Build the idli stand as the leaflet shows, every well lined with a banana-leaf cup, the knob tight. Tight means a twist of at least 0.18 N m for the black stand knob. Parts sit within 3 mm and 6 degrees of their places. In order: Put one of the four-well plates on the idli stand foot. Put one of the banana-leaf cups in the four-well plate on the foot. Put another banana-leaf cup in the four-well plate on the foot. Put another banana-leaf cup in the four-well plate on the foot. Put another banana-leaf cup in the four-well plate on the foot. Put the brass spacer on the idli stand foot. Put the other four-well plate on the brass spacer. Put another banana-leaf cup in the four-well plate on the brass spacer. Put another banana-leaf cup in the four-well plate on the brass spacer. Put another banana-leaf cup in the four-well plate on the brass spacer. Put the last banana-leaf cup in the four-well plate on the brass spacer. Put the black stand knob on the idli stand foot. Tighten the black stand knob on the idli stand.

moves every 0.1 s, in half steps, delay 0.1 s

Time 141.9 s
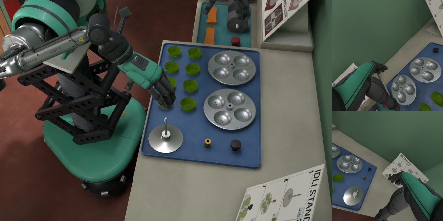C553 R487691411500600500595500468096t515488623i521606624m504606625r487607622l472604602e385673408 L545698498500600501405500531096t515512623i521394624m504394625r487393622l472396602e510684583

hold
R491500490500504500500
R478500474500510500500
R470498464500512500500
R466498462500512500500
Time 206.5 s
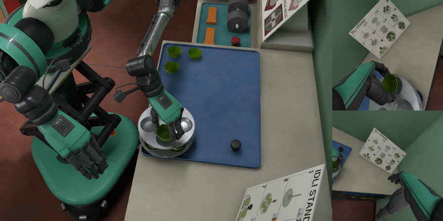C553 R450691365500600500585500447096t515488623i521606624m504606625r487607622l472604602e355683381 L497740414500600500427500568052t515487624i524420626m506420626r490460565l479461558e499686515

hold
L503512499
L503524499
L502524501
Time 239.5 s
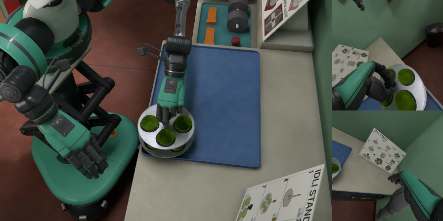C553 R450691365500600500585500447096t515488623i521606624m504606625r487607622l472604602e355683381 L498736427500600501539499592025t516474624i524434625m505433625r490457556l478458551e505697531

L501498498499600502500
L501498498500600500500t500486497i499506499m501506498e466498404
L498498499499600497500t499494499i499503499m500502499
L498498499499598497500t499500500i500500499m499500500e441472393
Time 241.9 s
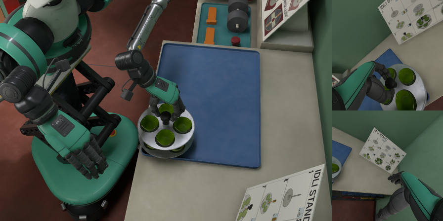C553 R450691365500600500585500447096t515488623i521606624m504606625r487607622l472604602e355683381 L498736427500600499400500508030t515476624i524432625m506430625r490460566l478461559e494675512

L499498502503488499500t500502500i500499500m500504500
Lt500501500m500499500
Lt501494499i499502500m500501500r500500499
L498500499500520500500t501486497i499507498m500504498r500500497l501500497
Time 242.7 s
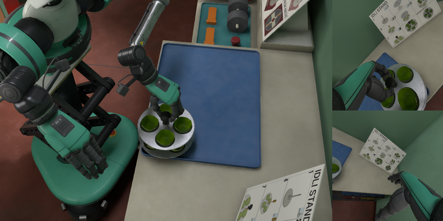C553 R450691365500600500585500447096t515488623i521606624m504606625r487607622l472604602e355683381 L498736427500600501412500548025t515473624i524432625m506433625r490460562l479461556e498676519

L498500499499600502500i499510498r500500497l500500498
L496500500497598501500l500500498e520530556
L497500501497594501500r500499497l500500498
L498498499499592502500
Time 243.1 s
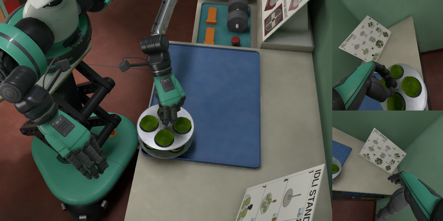C553 R450691365500600500585500447096t515488623i521606624m504606625r487607622l472604602e355684381 L498736427500600500475500597025t515473624i524432626m506434625r490460559l479460553e504683535

L500498500499592502500l500499498
L500498500497592501500r499499498
L500498500498594499500
L500498500498598499500e486532434
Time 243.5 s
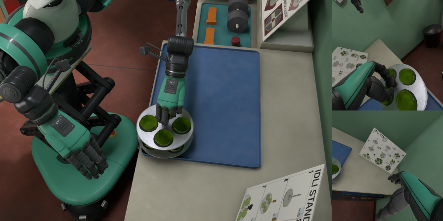C553 R450691365500600500584500447096t515488623i521606624m504606625r487607622l472604602e355683381 L498736427500600500534500594025t515473624i524432626m506434625r490459557l478459551e505692533

L500498500500600500500i498510497r500498499l500499500
L500498500498600499500t501489497i499507498m500505498r500499500
L500498500498602499500t500496499i500502499m500501499
L499498502501594498500t500501500i500499500m500499500r500501500l500501500e439472392
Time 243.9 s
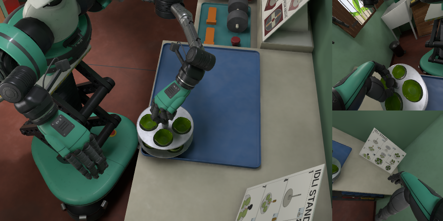C553 R450691365500600500585500447096t515488623i521606624m504606625r487607622l472604602e355683381 L498736427499600499593501537026t516473624i524431626m506433625r490458556l478458551e497697510

L499498502501560498500i500499500m500499500
L500498500501516498500t500502500i500498500m500498500
L501500503501464498500t500502500i500498500m500497500
L501500503501422498500t499505500i500495500m500494500r500501502l501500501
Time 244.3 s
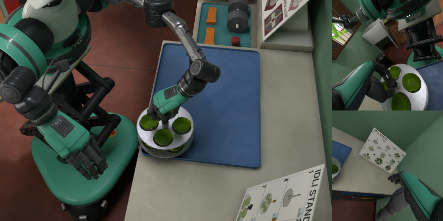C553 R450691365500600500585500447096t515488623i521606624m504606625r487607622l472604602e355683381 L497736427500600500597500523031t516476624i524429626m506431625r490458556l478459551e494695506

L501500503503402499500t499505500e555504612
L499498502500398500500r500501505l501501505
L497498501500398500500i499500500l500501504e530476595
L497498501497398501500
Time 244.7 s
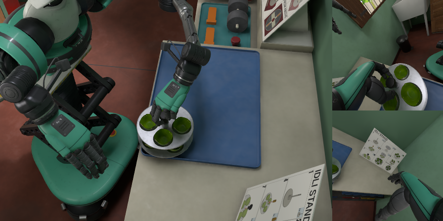C553 R450691365500600500585500447096t515488623i521606624m504606625r487607622l472604602e355683381 L498736427501600501556498583040t515481624i524425626m506426625r490460561l479460555e504693527

L500498500497404501500r500500502l500500502
L499500502497410501500r500500502e498440536
L497500501500412500500r500500502l500500502
L497498501500412500500r500500502
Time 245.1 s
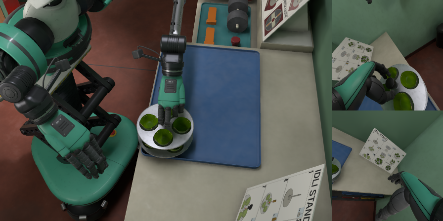C553 R450691365500600500585500447096t515488623i521606624m504606625r487607622l472604602e355683381 L498736427500600501499499600040t515481624i523426626m506426625r490460563l478460557e504685534

L498500499501410498500r500500502l500500502
L500500500501406498500r500500502l501500501
L500500500501402498500e471460440
L501498498501400498500l501501501
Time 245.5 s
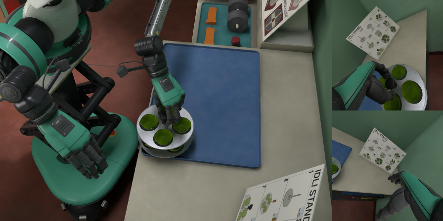C553 R450691365500600500585500447096t515488623i521606624m504606625r487607622l472604602e355683381 L498736427499600500429499570040t515481624i523426626m506426625r490460566l479460559e499671527

L501498498501398498500t500495501i500506500m500504501e460476420
L500500500501398498500t500490501
L497498501503418499500t500495500i500506500m500505500
L497498501503458499500t501500500i500505500m500506500
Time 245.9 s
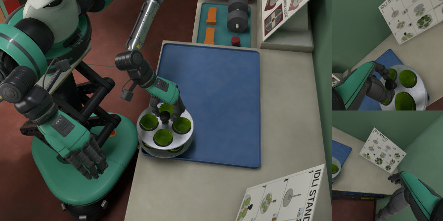C553 R450691365500600500585500447096t515488623i521606624m504606625r487607622l472604602e355683381 L497735427500600499400500507031t513477625i523432626m506430626r490460566l479461560e491669511

Lt502494498i500502499m500502499
Lt502488497i500503498m500503498r500500498l500500498
L500500500t502485496i499504498m500503498r500500497
L502500501500518500500t501485497i499506499m500504499r500500497l501500497
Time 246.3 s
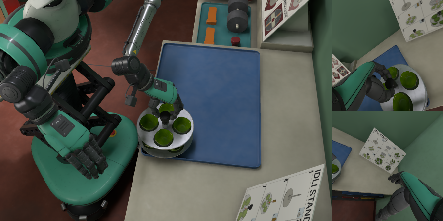C553 R450691365500600500585500447096t515488623i521606624m504606625r487607622l472604602e355683381 L497736427500600500400500502027t515475624i524433625m506434624r490460565l479461559e490669509

L502500501500558500500t501484497i499507499m500505499r500500497e524494547
L502500501500588500500t501483496i499508498m500505498r500500497l501499497
L500500500499600502500r500500497e539510579
L500500500499602502500r500500497l500500498
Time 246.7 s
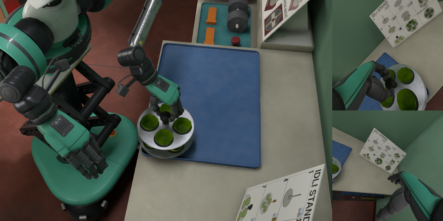C553 R450691365500600500585500447096t515488623i521606624m504606625r487607622l472604602e355683381 L498736427500600500416500555026t515474624i523434625m506434624r490460561l479460555e497670522

L498500499499602502500r500499497l500500498e534530570
L497500501499598502500
L497498501497594501500r500499498l500499498
L498498499497590501500
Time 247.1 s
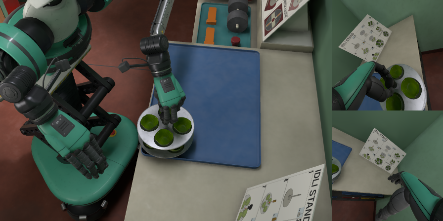C553 R450691365500600500585500447096t515488623i521606624m504606625r487607622l472604602e355683381 L497736427500600501474499597025t514474624i523433625m506433624r491459558l479460553e503678534

L498498499497588501500
L498498499497588501500t502485496m499506498r499499499l500499499e509572484
L498498499498592499500
L498496499498598499500
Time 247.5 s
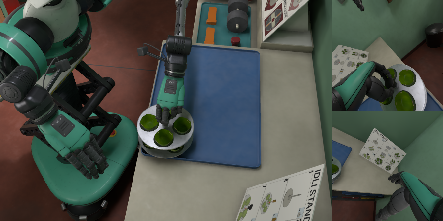C553 R450691365500600500585500447096t515488623i521606624m504606625r487607622l472604602e355683381 L498736427500600501531499595025t515474624i523433625m506433624r490459557l478459551e505689533

L500496500498600499500r500498499
L498498499500600500500t501487496i499507498r500499500
L498498499500600500500t500495499i500503499m500502499
L498498499500598500500t499500500i500499500m500499500r500501500e438476388
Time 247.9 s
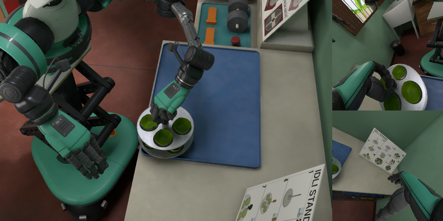C553 R450691365500600500585500447096t515488623i521606624m504606625r487607622l472604602e355683381 L497736427500600500587500549026t515474624i523433625m505434624r490457556l478459551e501697518

L498498499501568498500t500501500r500501500
L500496500t500501500i500498500m500498500
L501498503502474496500t499501500i500497500m500497500
L501500503501428498500t499504500i500495500m500495500r500500501l500500501
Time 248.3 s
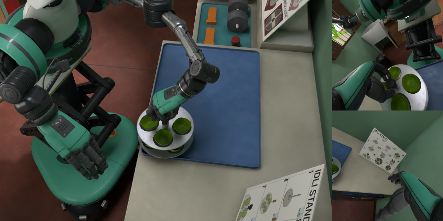C553 R450691365500600500585500447096t515488623i521606624m504606625r487607622l472604602e355683381 L497736426500600500598500520031t515477625i523431625m505431624r490458556l478459551e494694505

L503500503500404500500t500504500m500495501r500501502l501502503e559502609
L501500503500398500500m501496501r500501506l500502505
L499498502500398500500i500498501l500501503
L497500501500398500500i500499500l500500502e519462579
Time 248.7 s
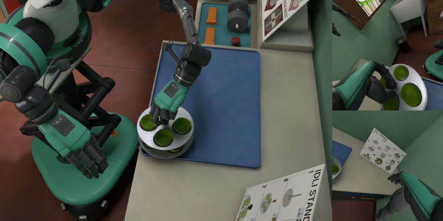C553 R450691365500600500585500447096t515488623i521606624m504606625r487607622l472604602e355683381 L497736427500600501567499574039t515481625i523427625m506426625r490460561l478461555e502694521

L499500502500402500500r500500502l501500502
L499500502498408499500r500500502
L500500500498412499500r500500502l500500502
L500500500500414500500t500499500r500500502l500500502e484432498
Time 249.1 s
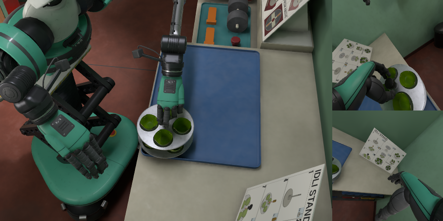C553 R450691365500600500585500447096t515488623i521606624m504606625r487607622l472604602e355683381 L497736427500600501502499600040t515481625i523426625m506426625r490460564l479461557e504684534

L499500502500412500500r500500502
L500500500501406498500
L502498501501402498500
L502500501501400498500e465466429
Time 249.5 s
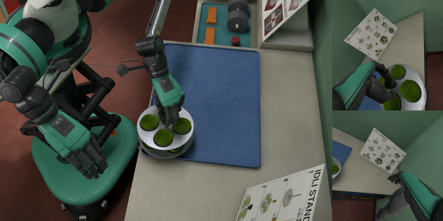C553 R450691365500600500585500447096t515488623i521606624m504606625r487607622l472604602e355683381 L497736427499600500432499573039t515480625i523426625m506426625r490460566l479461559e499670528

L500500500501398498500t500495500i500503500m500504500
L500498500503398497500t500494500i500508500m500505500
L498498499503412499500i500504500m500505500e460502420
L498500499503450499500t500500499i500504500m500505500
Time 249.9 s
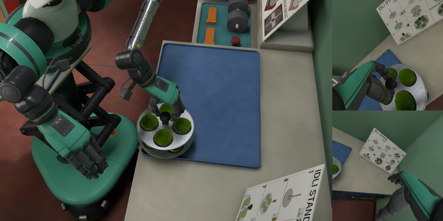C553 R450691365500600500585500447096t515488623i521606624m504606625r487607622l472604602e355683381 L497736427499600499400499509030t515476625i523432625m506431625r490460566l479461559e491668511

Lt500498499i500499500m500501500
Lt501491498i500503500m500502499r500500499l500500499
L499498502500500500500t501485497i499505499m500505498r500500497l501500497
Lt502482495i499507498m500506497
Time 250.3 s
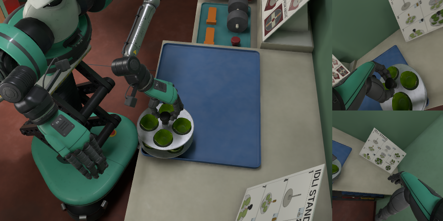C553 R450691365500600500585500447096t515488623i521606624m504606625r487607622l472604602e355683381 L497736427500600500400500503027t515475624i524432625m506433625r490460565l478461559e489668509

Lt501484496i499507498r500500497l501499497
L502498501500512500500t501484496i499508498m499507498r500500497
L502498501500550500500l500500498
L502500501500584500500r500500497l500500498e534496568
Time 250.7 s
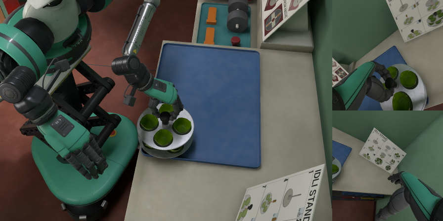C553 R450691365500600500585500447096t515488623i521606624m504606625r487607622l472604602e355683381 L497736427500600500401500511026t515474624i523433625m506433625r490460561l479460555e490668510

L501500503500598500500
L499500502499600502500r500499497l500499498e538516581
L500500500499600502500
L498498499497600501500
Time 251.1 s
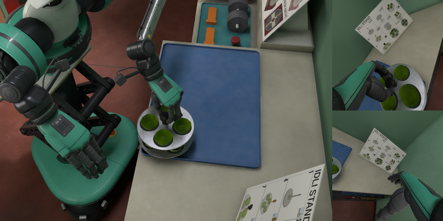C553 R450691365500600500585500447096t515488623i521606624m504606625r487607622l472604602e355683381 L497736427500600501439499580025t516473624i523433625m506433625r490459558l479459552e499671529

L497498501497596501500r499499498l500499499e525544545
L498498499497590501500
L498498499497588501500
L498496499497588501500e514582486
